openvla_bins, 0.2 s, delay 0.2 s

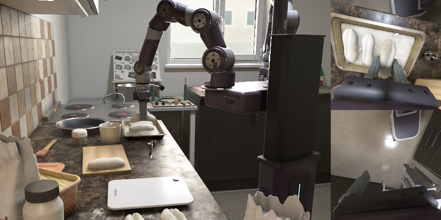R 543 -103 1703, 0 98 21, -84 12 -52, 94. L -102 30 1471, -1 98 20, 16 20 -97, 34. Base. Camera 407, 0 -98 -20

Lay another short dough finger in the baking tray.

128 128 128 128 128 128 254 128 146 131 128 128 128 91 128 128 128
